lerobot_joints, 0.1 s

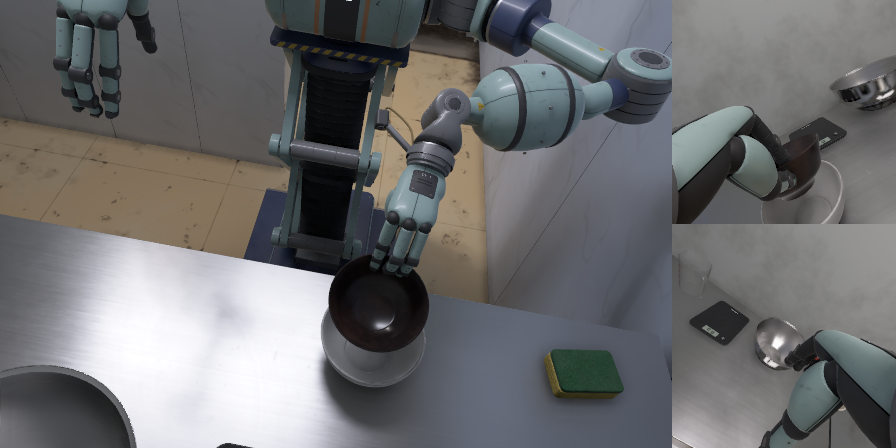R joints 120 38 -80 89 -96 95 -130, 576 -180 366, 0 0 -100, 100 0 0, 96, tips 15 -12 123, 21 106 124, 4 106 125, -13 107 122. L joints 97 51 -95 121 31 -62 87, 608 137 151, 44 -17 -88, -89 4 -45, 0, tips 16 -39 124, 21 -53 126, 3 -51 124, -13 -55 122. Torso joints 372. Camera 1010 88 714, -63 -3 -78, -16 98 9
{"right_j1.pos": 119.9, "right_j2.pos": 37.9, "right_j3.pos": -79.9, "right_j4.pos": 88.8, "right_j5.pos": -96.4, "right_j6.pos": 95.2, "right_j7.pos": -129.9, "right_grip.pos": 100, "right_thumb_x.pos": 14.9, "right_thumb_y.pos": -12.0, "right_thumb_z.pos": 123.1, "right_index_x.pos": 21.1, "right_index_y.pos": 105.6, "right_index_z.pos": 124.2, "right_middle_x.pos": 3.9, "right_middle_y.pos": 106.3, "right_middle_z.pos": 125.3, "right_ring_x.pos": -12.6, "right_ring_y.pos": 106.7, "right_ring_z.pos": 121.6, "left_j1.pos": 97.2, "left_j2.pos": 50.6, "left_j3.pos": -95.1, "left_j4.pos": 121.2, "left_j5.pos": 31.5, "left_j6.pos": -62.3, "left_j7.pos": 86.8, "left_grip.pos": 0, "left_thumb_x.pos": 15.9, "left_thumb_y.pos": -38.9, "left_thumb_z.pos": 123.6, "left_index_x.pos": 21.4, "left_index_y.pos": -52.6, "left_index_z.pos": 126.1, "left_middle_x.pos": 3.5, "left_middle_y.pos": -51.5, "left_middle_z.pos": 124.3, "left_ring_x.pos": -12.8, "left_ring_y.pos": -54.6, "left_ring_z.pos": 121.6, "t1.pos": 371.7}

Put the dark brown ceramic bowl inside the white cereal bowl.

{"right_j1.pos": 119.9, "right_j2.pos": 37.9, "right_j3.pos": -79.9, "right_j4.pos": 88.9, "right_j5.pos": -96.4, "right_j6.pos": 95.2, "right_j7.pos": -129.9, "right_grip.pos": 100, "right_thumb_x.pos": 14.9, "right_thumb_y.pos": -12.0, "right_thumb_z.pos": 123.1, "right_index_x.pos": 21.1, "right_index_y.pos": 105.6, "right_index_z.pos": 124.3, "right_middle_x.pos": 3.9, "right_middle_y.pos": 106.3, "right_middle_z.pos": 125.3, "right_ring_x.pos": -12.6, "right_ring_y.pos": 106.7, "right_ring_z.pos": 121.6, "left_j1.pos": 93.6, "left_j2.pos": 51.0, "left_j3.pos": -95.8, "left_j4.pos": 121.0, "left_j5.pos": 26.2, "left_j6.pos": -60.8, "left_j7.pos": 89.2, "left_grip.pos": 0, "left_thumb_x.pos": 16.3, "left_thumb_y.pos": -69.0, "left_thumb_z.pos": 108.5, "left_index_x.pos": 18.4, "left_index_y.pos": -27.8, "left_index_z.pos": 113.1, "left_middle_x.pos": 4.1, "left_middle_y.pos": -46.3, "left_middle_z.pos": 121.5, "left_ring_x.pos": -12.1, "left_ring_y.pos": -49.7, "left_ring_z.pos": 119.5, "t1.pos": 372.3}
